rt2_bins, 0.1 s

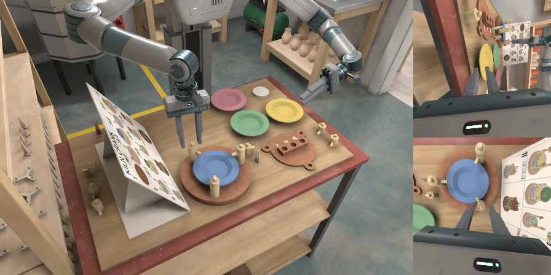R 688 -351 946, 14 -2 -99, -16 -99 0, 44. L 615 189 875, 3 -91 -40, 1 -40 91, 21. Base. Camera 1323 -612 1640, -64 32 -70, 45 89 -1

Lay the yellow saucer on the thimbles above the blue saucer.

0 118 117 139 128 128 128 167 128 123 127 128 128 128 214 128 128 128
